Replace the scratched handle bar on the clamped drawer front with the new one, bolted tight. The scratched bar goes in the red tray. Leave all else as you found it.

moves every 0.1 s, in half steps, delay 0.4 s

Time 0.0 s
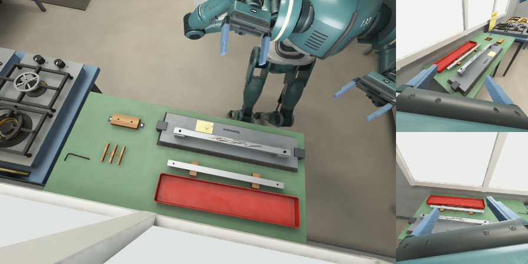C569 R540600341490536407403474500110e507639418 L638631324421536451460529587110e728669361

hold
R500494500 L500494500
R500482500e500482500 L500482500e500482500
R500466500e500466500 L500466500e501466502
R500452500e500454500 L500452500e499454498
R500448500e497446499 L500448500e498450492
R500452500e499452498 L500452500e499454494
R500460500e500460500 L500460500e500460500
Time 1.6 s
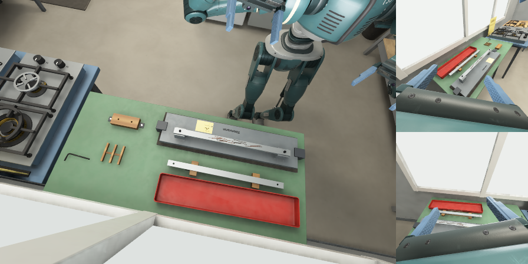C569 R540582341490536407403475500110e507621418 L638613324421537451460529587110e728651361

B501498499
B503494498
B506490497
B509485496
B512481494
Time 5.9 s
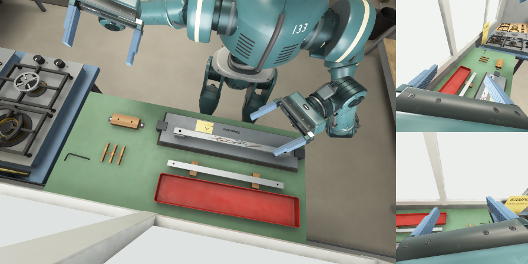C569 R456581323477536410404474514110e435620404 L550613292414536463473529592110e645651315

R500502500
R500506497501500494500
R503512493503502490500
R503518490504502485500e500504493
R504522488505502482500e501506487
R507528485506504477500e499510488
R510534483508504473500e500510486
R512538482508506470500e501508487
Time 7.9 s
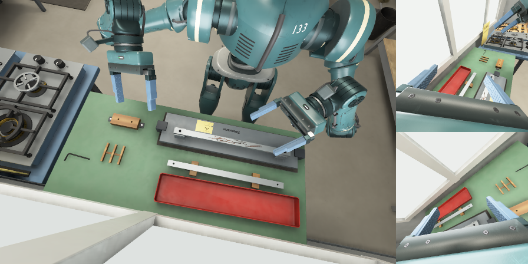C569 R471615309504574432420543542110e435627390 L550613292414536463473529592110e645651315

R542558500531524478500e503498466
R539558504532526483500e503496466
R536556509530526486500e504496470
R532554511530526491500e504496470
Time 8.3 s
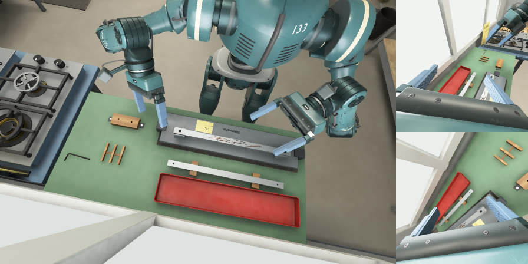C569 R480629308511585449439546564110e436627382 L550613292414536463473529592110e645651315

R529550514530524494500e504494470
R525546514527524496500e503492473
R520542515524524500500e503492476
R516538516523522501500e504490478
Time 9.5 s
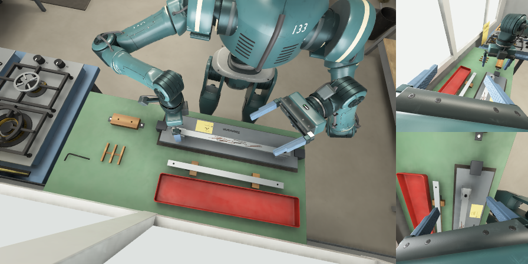C569 R494656316503600495487505599110e438623366 L550613292414536463473529592110e645651315

R500502503e500496497
hold
hold
R500500500500500500460 L502506499497502495460
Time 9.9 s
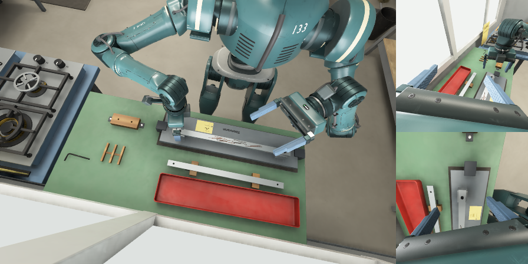C569 R494659317500600500493500600110e438622365 L550613292414536463473529592110e645651315

R500504500500502500460 L512538499480514475460
R500510500500502500460 L525574497463526450460
R500514500500502500460 L539594497451540434460
R500516500500500500460 L549602497448550426460
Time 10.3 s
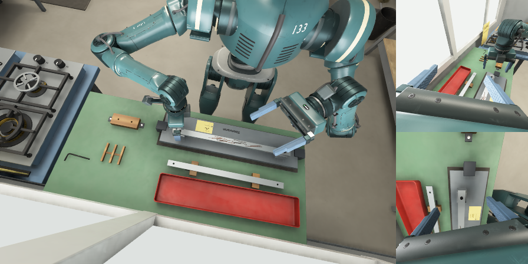C569 R494658317500600500493500600107e438622365 L550613292415537463474530592108e645651315

R499518498500502500460 L557604501450560425460
R500518500500502500461 L562598505457568428460
R500518500 L568590506463572430500
R498518501 L572584508467578433500
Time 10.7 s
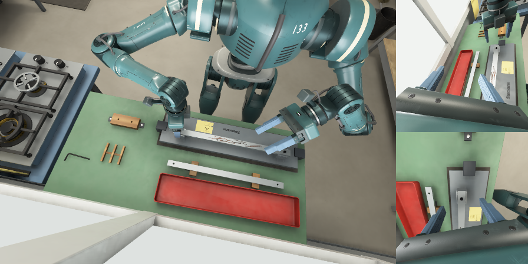C569 R494661318500600500494500600071e438623365 L558632291427562469519561577072e658643316

R500516500500502500500 L576578510475584437500e521474502
R500516500 L580570512482588439500e516478501
R500516500498502501500 L584560512489590442500
R500514500 L582552513496592446500
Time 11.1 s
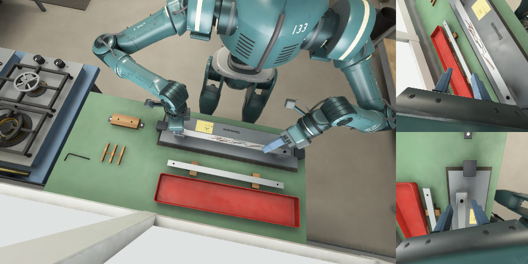C569 R494665317500600500495500600035e438624366 L573652293453586480580551531036e667634316

R500512500 L574540511504584453500
R500510500 L563528509506568464500
R500506500 L536516506505540479500
L511506502503514493500
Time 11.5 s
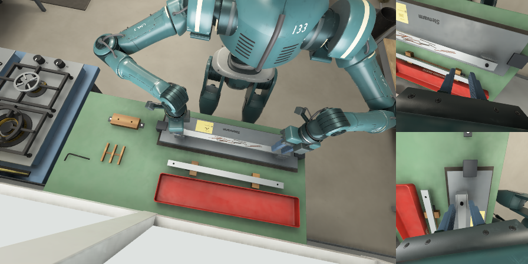C569 R494668317500600500497500600032e438625367 L590666295484599494593513466032e670629316

L500500500
hold
hold
hold
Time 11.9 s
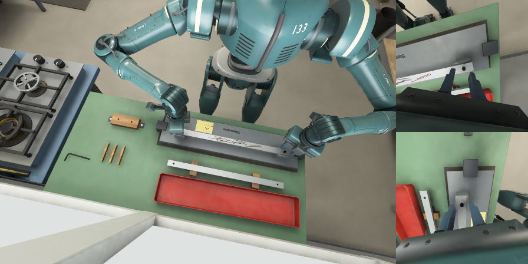C569 R494670317500600500497500600032e438625367 L599670297500600500578500437032e671627316

R500502500500502500486 L500502500500500500486
R504504499 L503504500
R507506500 L506506501
R507506500 L506508501
R506508498 L503510500
R503510498 L503510500
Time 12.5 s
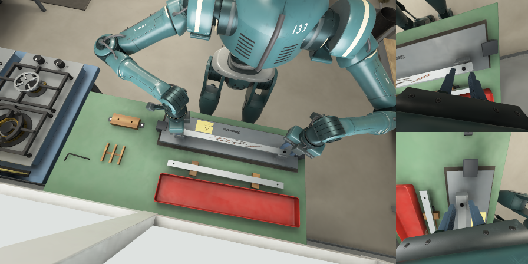C569 R494670317500600500497500600026e438626367 L599670297500600500578500437023e671627316

R502510499 L500512500
R500510500 L500512500
R500510500 L500512500
R500510500 L500510500
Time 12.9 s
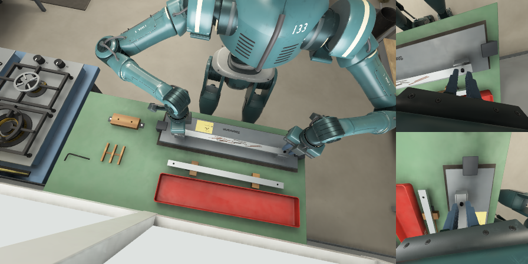C569 R495672317500600500497500600018e439627366 L600672297500600500578500437018e672627317

R500512500 L500510500
R500512500 L500512500
R500510500 L500512500
R500500500 L500498500
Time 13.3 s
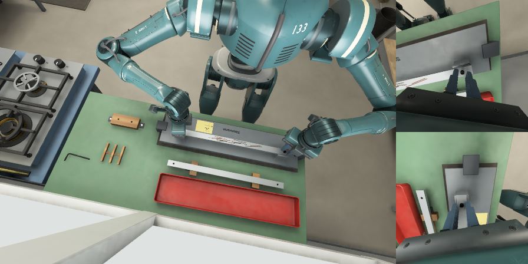C569 R495674317500600500497500600018e439627367 L600674297500600500578500438018e672628318

hold
hold
hold
hold
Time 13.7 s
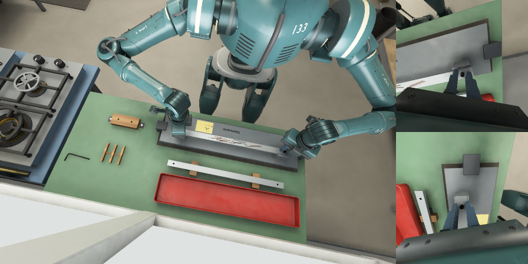C569 R495675317500600499497501600018e439628367 L600676297500600500578500438018e672629318

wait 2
L500502500
L500506500
L500508500
L500508500
L500508500
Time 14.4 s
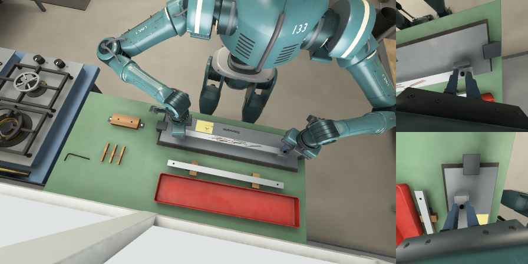C569 R495675317500600500497500600018e439628367 L600676297500600500578500438018e672629318

L500500500
hold
hold
hold
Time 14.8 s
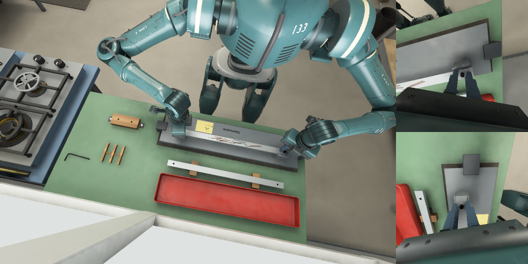C569 R495675317500600500497500600018e439628367 L600676297500600500578500438018e672629318

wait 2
R500498500
R500498500500500500482 L500498500500500500482
L500498500500498500500
R497500500500490500500 L500498500500490500500
R498500501500450500500 L498498501500450500500
R498498501500408500500 L498498501500408500500
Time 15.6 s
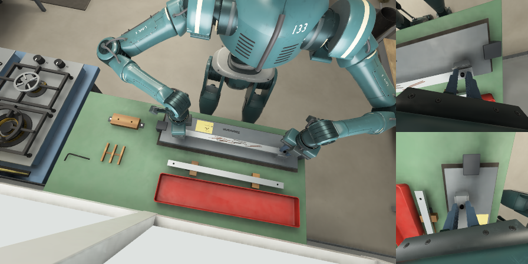C569 R495675317500600500497500600018e439628367 L600676297500600500578500438018e672629318

R500498500500386500500 L498498501501386502500
R498498501500380500500 L498498501500382503500
R500498503500380500500 L500498500500380503500
R500498503501380502500 L500498500501380502500
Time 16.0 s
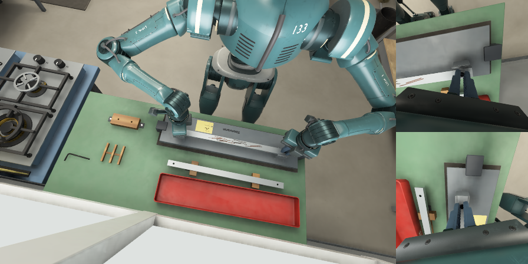C569 R495675317500600499473501596009e439627367 L600676297501600500591499459009e672630318

R500498503501380502500 L500498500501380502500
R497498502501380502500 L500498500500380500500e498506501
R497498502500380500500 L501498502500380500500
R497498502500380500500 L501498502500380500500e500504503
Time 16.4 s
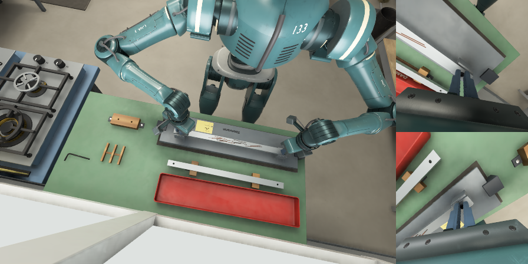C569 R495675317500600499408501540009e438625366 L600676297500600500589500545009e671634320

R497498502501380502500 L501498502500380500500e502494499
R497498502501382502500 L501498502501382502500
R496498501501380502500 L501498502501380502500e502498499
R496498501501380502500e496484498 L501498502500380500500e500498497
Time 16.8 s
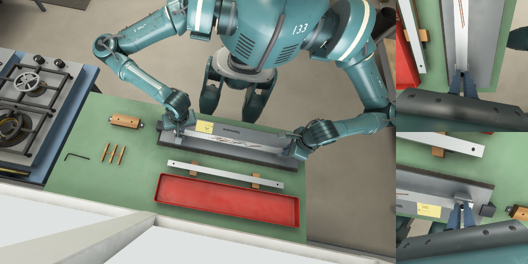C569 R496675317501600499412500453009e438623366 L600676297500600500521500598009e670635320

R496498501498380501500 L501498502502380499500
R496498501498380501500 L500498503503380500500e502498499
R496498501500380503500 L500498503501380502500
R494498499500380503500 L500498503501380502500e501502502
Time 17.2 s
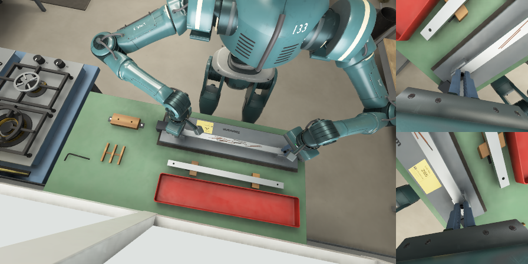C569 R496675317501600500481500402009e437621365 L600676297500600500438500578009e671635320

R496498498500382500500 L500498503501380502500e502496499
R496498498500380500500 L500498503501380502500
R496498498498380501500 L500498503503382500500e500496497
R496498498498388501500 L500498503503388500500
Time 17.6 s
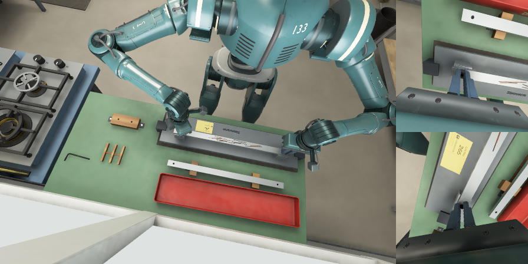C569 R496675317500600500564500423009e437619365 L600676296500600500400500500009e670635320

R496498498498430501500 L500498503501428502500e500498500
L500498503500474500500
R498498497498496501500
hold
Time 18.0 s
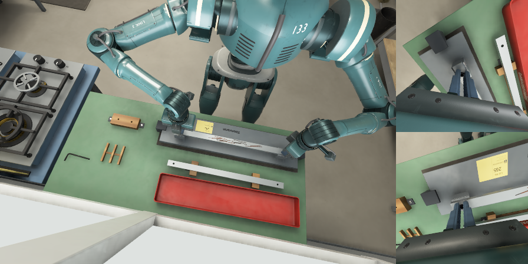C569 R496675317500600500600500501009e437617365 L600676297500600500436500423009e670635320

hold
R499498498498552501510 L500498503500550500510
R499498498498600501506 L500498503500600500506
R499498498498620501500 L500500500500618500500
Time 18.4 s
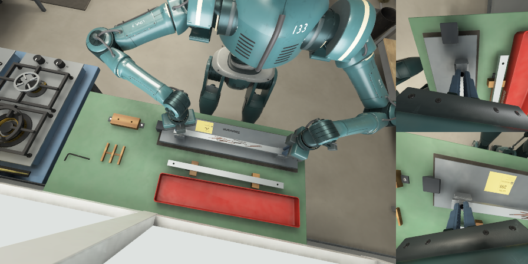C569 R495675317500600500597500523009e437617365 L600676297500600500454500411009e671635320

R499500498500620500500 L499502498499618498500
R500500500500618500500e502502499 L500500500499618498500
R500500500500618500500 L500498500499620498500
R500500500500618500500 L500500500499620498500
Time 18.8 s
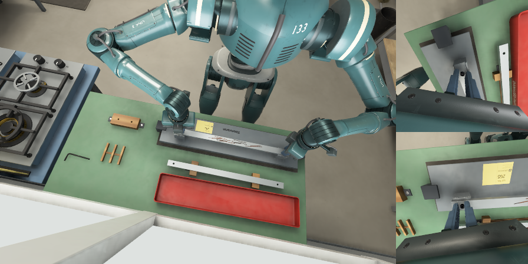C569 R495674317500600500597500476015e437618365 L600676297500600500419500441015e671632319

R500500500500620500500 L500500500500620500500
R500500500500620500500 L500500500500618500500
R500500500500620500500 L500500500499618498500
R500500500498618501500 L498500501499618498500
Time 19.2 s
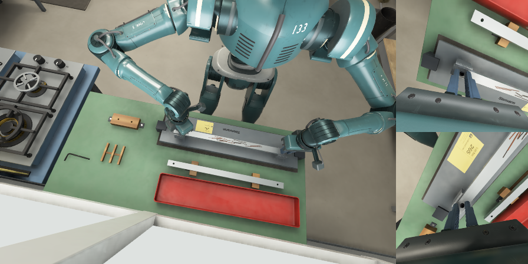C569 R495674317500600500543500410015e437619365 L600676297500600500403500525015e672629318

R500500500498618501500 L500500500500618500500
R500500500500620500500e501504502 L500500500500620500500
R500500500500620500500 L500500500499620498500
R500500500500618500500 L500500500499618498500
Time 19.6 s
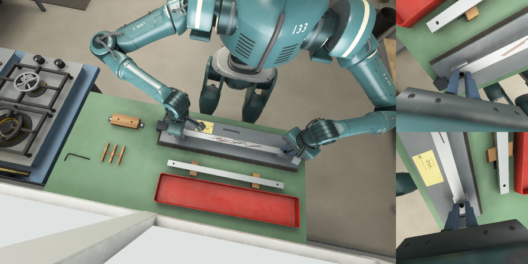C569 R495674317500600500457500410015e438622366 L600676297500600500458500591015e673626317

R500502500500618500500 L500500500500618500500
R500500500500618500500 L500500500500618500500e504482495
R500500500500620500500 L499500498499620498500
R500500500500620500500 L500500500499620498500
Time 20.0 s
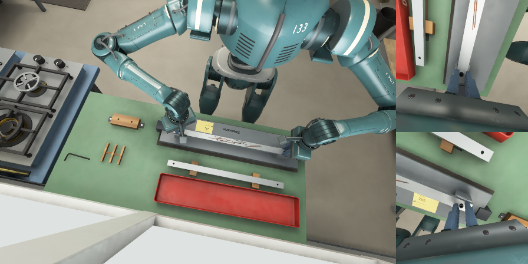C569 R495674317500600500403500477015e438623366 L600676297500600500544500590015e673623316

R501500502500620500500e501504502 L500500500500620500500
R500500500500620500500 L500500500500620500500
R500500500501610502485 L500500500499610498485
R500500500501568502500 L500500500499568498500
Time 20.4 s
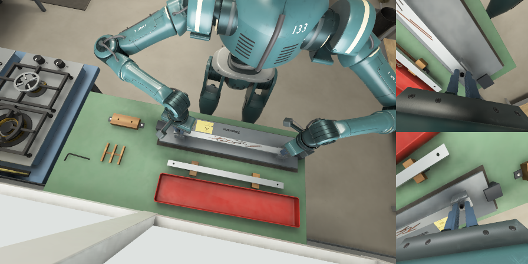C569 R495675317500600500420500560015e439626367 L600676297500600500597500523015e673620315

R498500501500516500500 L498498501500516500500
R500500500500454500500 L497498502501454502500
R500500500500406500500 L497498502501406502500
R498500501500386500500 L498498501501384502500
